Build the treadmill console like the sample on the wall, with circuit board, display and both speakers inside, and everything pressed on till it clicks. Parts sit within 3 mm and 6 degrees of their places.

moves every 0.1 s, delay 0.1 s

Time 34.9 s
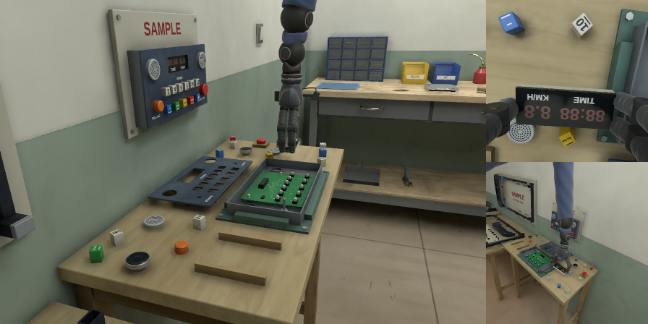C520 R531583522500600500472500404104t500434677i515561678m485560678e560390514

R478498445499501500500
R478498445499502500500
R478497446
R478498446500501500500e483516492
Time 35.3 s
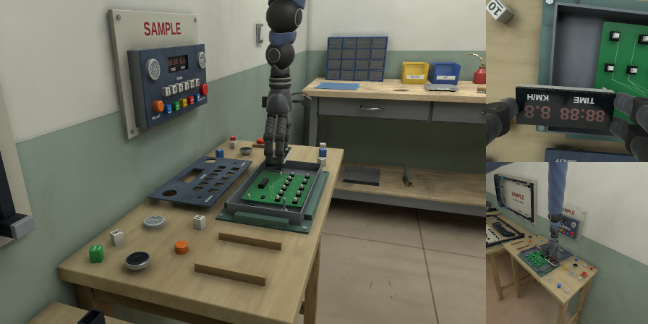C520 R521583498500600500470500405104t500434677i515561678m485560678e556393511

R479500448500502500500
R481501453
R487503466
R493505480
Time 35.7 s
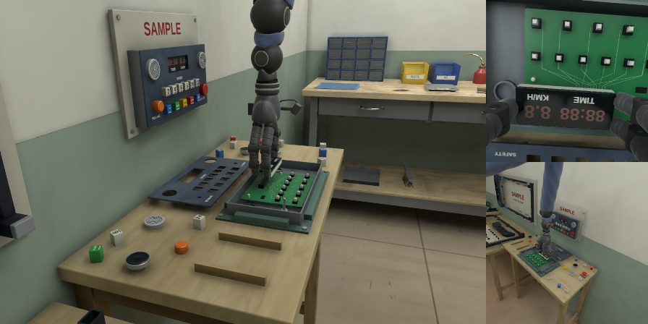C520 R511584476500600500468500405104t500434677i515561678m485560678e549400509

R498503491
hold
hold
hold
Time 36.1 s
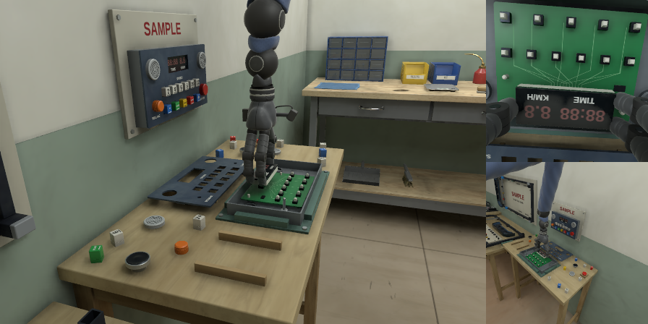C520 R509586472500600500468500405104t500434677i515561678m485560678e548402509

hold
hold
R501498501500501500500
hold
R502498501
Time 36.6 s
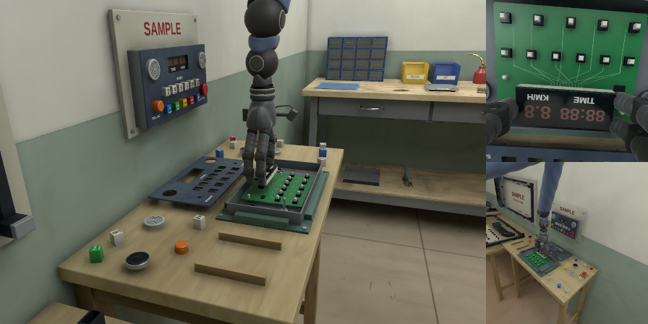C520 R509586472500600500467500406104t500434677i515561678m485560678e548402509

hold
hold
hold
R500501500
R500503499500499500500
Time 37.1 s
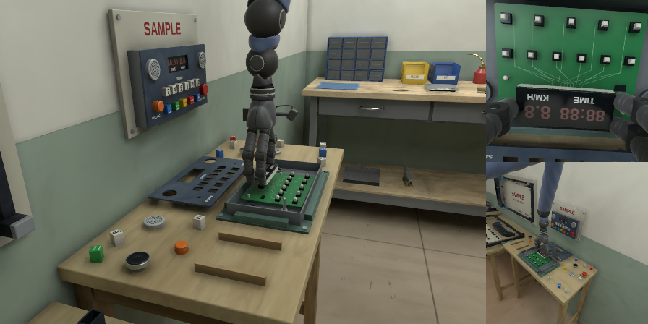C520 R510586473500600500467500406104t500434677i515561678m485560678e548403509

R500504499
R501504500
R502507500
R502510500
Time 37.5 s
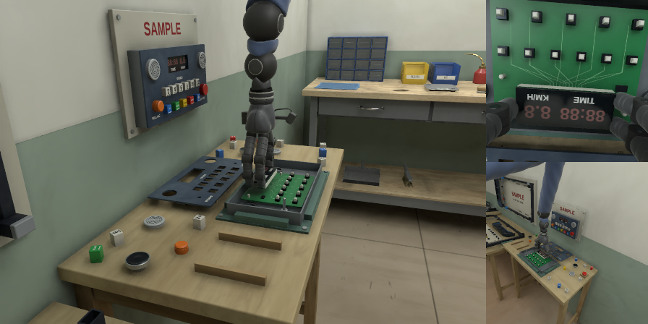C520 R509588472500600500468500405104t500434677i515561678m485560678e547406509

R501511501501500501500
R501512501
R502515500500500500500t500532498i500476499m500475498
R502518500i500474498m500473498
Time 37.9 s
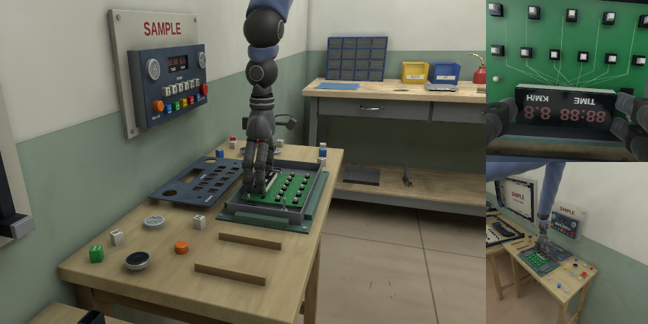C520 R509592472500600501468501405104t500434677i515560678m485560678e545409509

R501514501
Rt500526500i500480500m500479500
Rt500519501i500486501m500484501
Rt500517501i500487501m500486501
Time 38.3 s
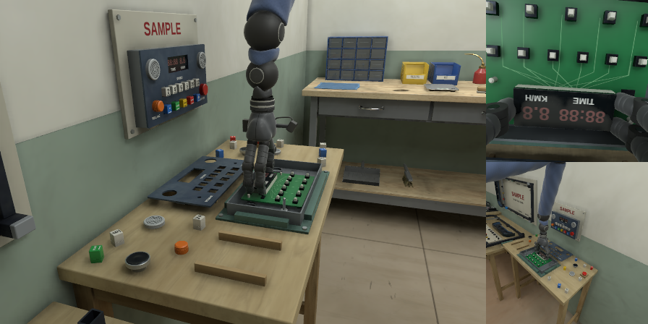C520 R509593472499600500468499405104t500433676i515559677m485559677e545409509

R501512501t500513501i500491501m500490501
R501504501t500504501i500497501m500496501
R502496501t500499500i500501500m500501500
R502495501t500498500i500502500m500502500
R502495500t500498500i500503500m500503500
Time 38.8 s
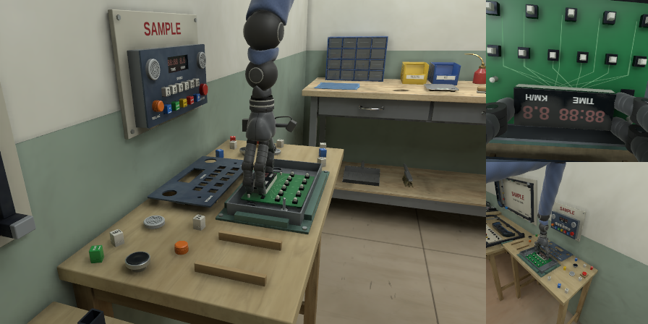C520 R509592472500600500468500405106t500432676i515560677m485560678e545409509

R503489500t500497500i500504500m500504500
R503484500t500494500i500509500m500508500
R502482500t500497500i500508500
R501484501t500501500i500505500
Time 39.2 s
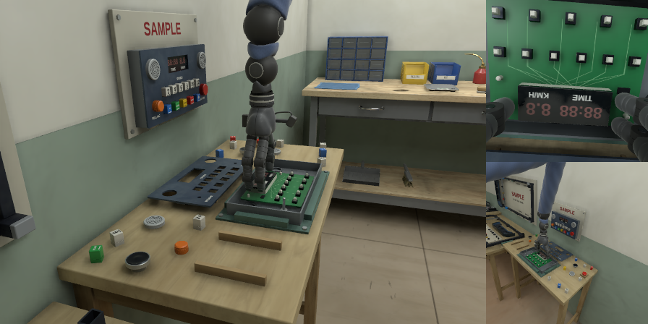C520 R509588472500600500468500405118t500427676i515567677m485567678e548404509

R501490501
hold
hold
R501499500
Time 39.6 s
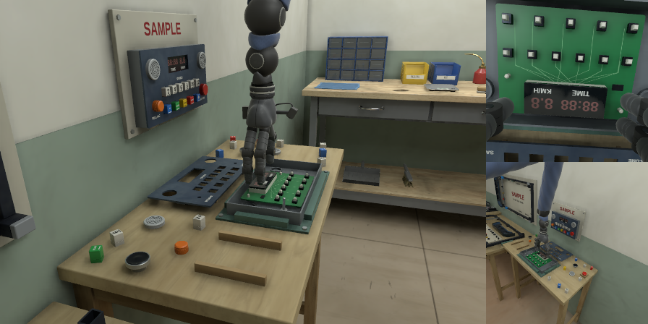C520 R509584472500600501468500405119t500428676i515570677m485569678e549402509

R501498501t500507500i500494500m500495500
R500495509500497500500t500515500i500486500m500487500
R498493519500493500500m500487500
R496494536500488500500t500508500i500486500m500487500e503492497
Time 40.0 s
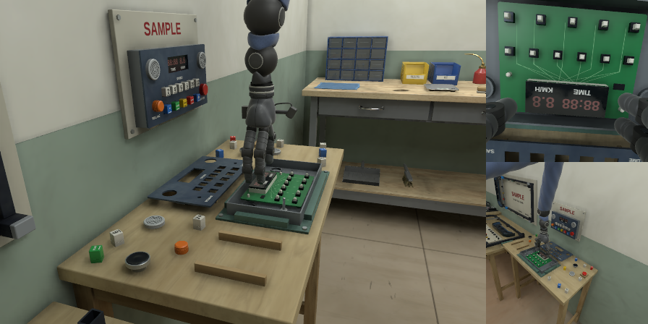C520 R509583475500600501471501404101t500438676i515561677m485562678e550399509

R494497551499484501500t500503500i500487500m500487500e503492497
R493498560499481501500t500502500i500487500m500487500
R492499564500479500500t500505500i500488500m500488500
R491500564500479500500t500508500i500495500m500495500
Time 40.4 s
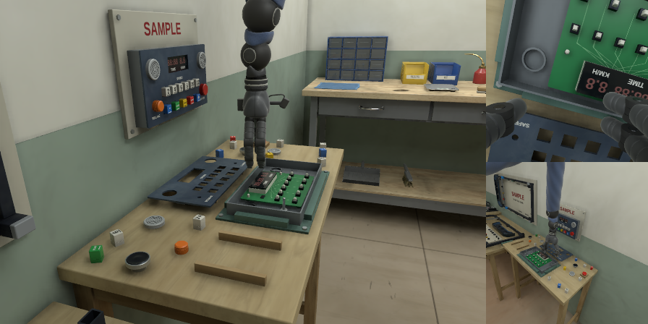C520 R505582498500600500497500400081t500443676i515546677m485547678e552395507

R491499564500480501500t500512500i500496500m500495500
R492499563500480501500t500502500i500500501m500500501
R493500563500479501500t500507500i500492500m500492500
R493503560500480501500t500503500i500499500m500498500
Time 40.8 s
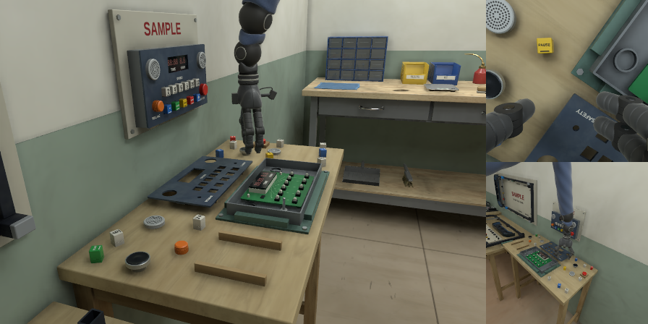C520 R502582523500600500525500403067t500453676i515542678m485542678e551396508

R494507555500483501500t500505500m500499500
R496512538500488501500t500506500i500498500m500497500
R498514520501493501500t500503500i500501500m500501500
R500508507t500501500
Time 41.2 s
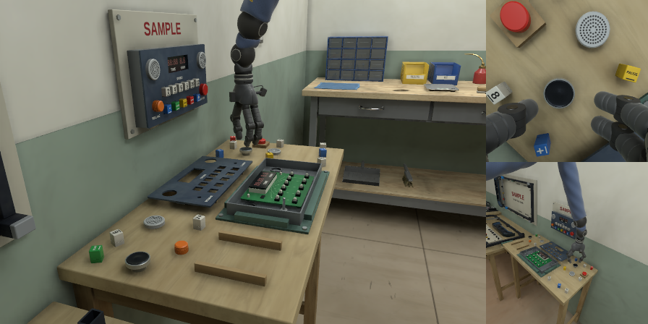C520 R499586547500600499549499413060t500457676i515540678m485539678e548404510

R501502501
R501498499
Rm500501500
R501499500500500500500
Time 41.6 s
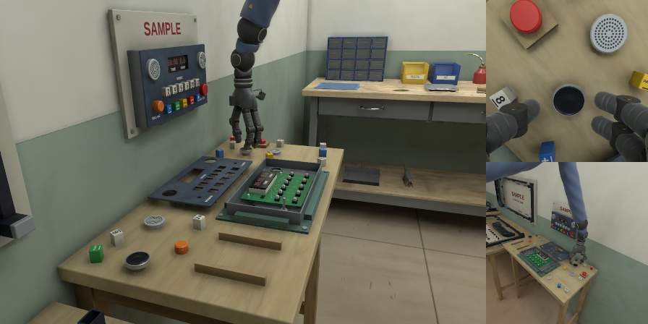C520 R498588549500600500551500414060t500458676i515540678m485540678e547406510

R501499500
R502502500
R503508500
R504512500
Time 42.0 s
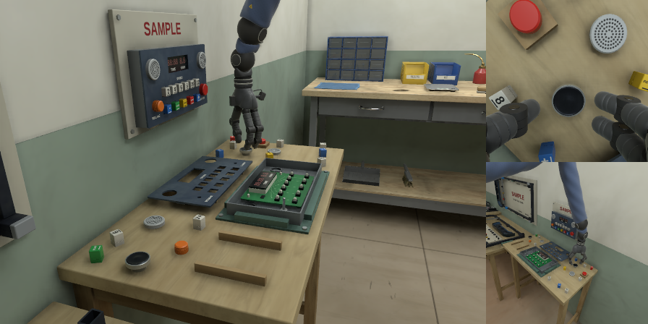C520 R499590549500600500551500414060t500458676i515540678m485540678e547408511

R503512500
R501509500
hold
R501499499
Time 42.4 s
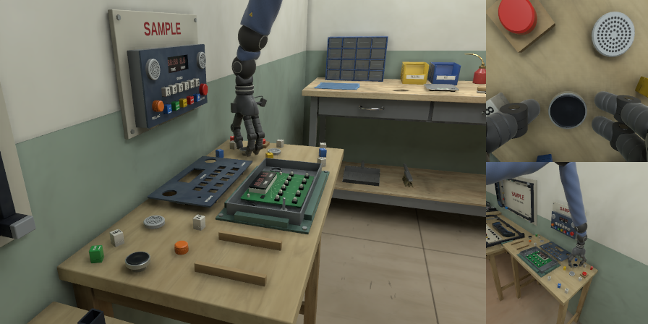C520 R499595549500600500551500414060t500458676i515540678m485540678e545411512

hold
hold
hold
hold
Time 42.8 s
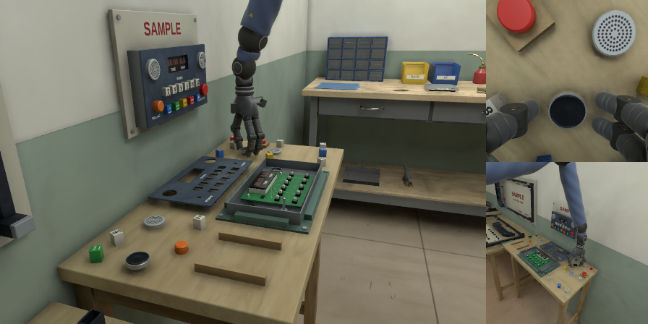C520 R499595549500600500551500414060t500458676i515540678m485540678e545411511

R501498499
R501498499
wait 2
Rt500508500i500492500m500492500
Rt500512500i500488500m500488500
Rt500512500m500488500
Rt500512500i500489500m500488500
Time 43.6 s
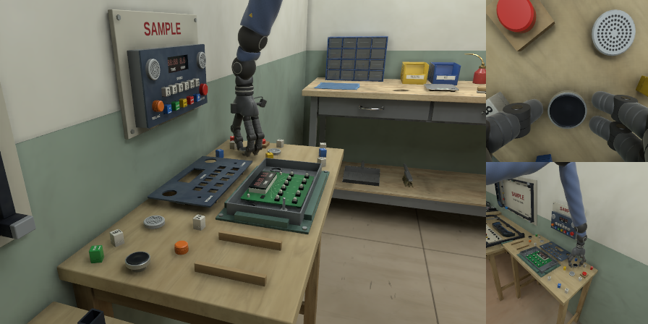C520 R499595549500600500551500414049t500464677i515535678m485535678e545411511

Rt500501500i500500501m500499500
Rt500504498i500497499m500497499
Rt500510496i500493497m500494497
Rt500513496i500490497m500490497
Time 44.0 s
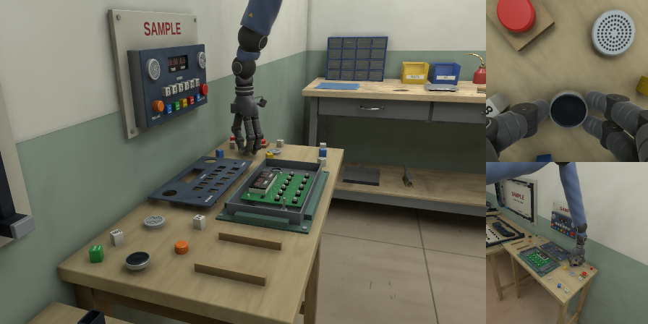C520 R499595549500600500551500414037t500469677i515529678m485529678e545411511

hold
Rt500513497i500490498
Rm500490498
hold
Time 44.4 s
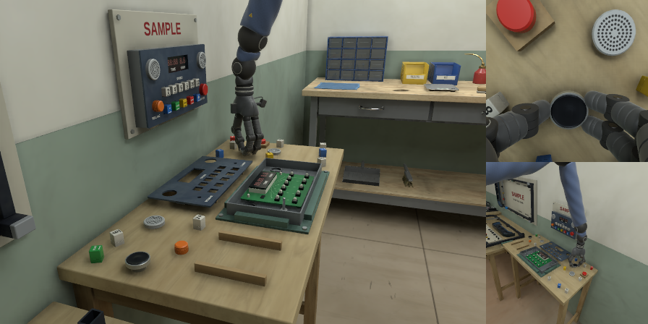C520 R499595549500600500551500414035t500471676i515528678m485528678e545411511

Rt500512496i500489497
R501494499
R502485498
R506476490500499500500
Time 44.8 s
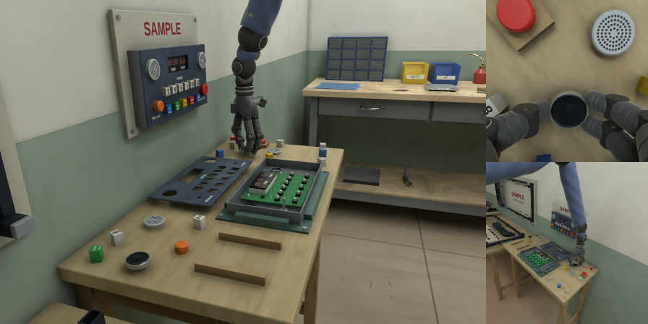C520 R499593548500600500551500414034t500471676i515528678m485528678e546409511

R512471476500498500500
R519474462500497500500e504476486
R523484452500496500500
R525494447500495499500
